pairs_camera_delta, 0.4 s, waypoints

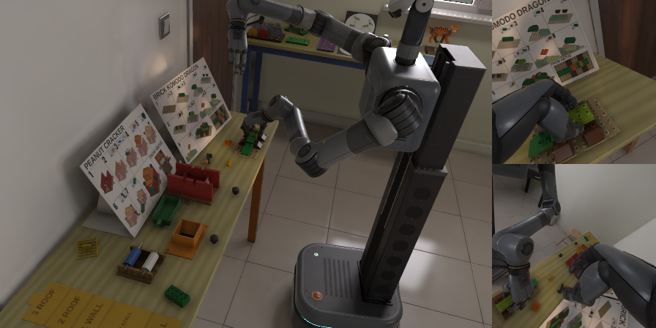R -24 -357 1561, -8 81 59, 1 59 -81, 31, tips 17 23 124, 26 71 125, 6 70 124, -13 40 67. L 35 -135 1771, 0 64 77, 95 25 -21, 25, tips 17 -26 123, 25 -67 125, 6 -67 124, -14 -43 56. Camera 977, 7 -81 -59

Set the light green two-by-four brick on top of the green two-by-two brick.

R: position x=-2 y=+0 z=+2 rotation rx=-0.1 ry=+0.1 rz=-0.1 thumb thumb_x=+0 thumb_y=+0 thumb_z=+0 index index_x=+0 index_y=+0 index_z=+0 middle middle_x=+0 middle_y=-1 middle_z=+0 ring ring_x=+0 ring_y=+0 ring_z=+0 | L: position x=+0 y=+2 z=+1 rotation rx=-0.5 ry=-0.1 rz=-0.4 grip=-15 thumb thumb_x=+2 thumb_y=-28 thumb_z=-10 index index_x=-1 index_y=+15 index_z=-4 middle middle_x=+0 middle_y=+13 middle_z=-5 ring ring_x=+0 ring_y=+0 ring_z=+0
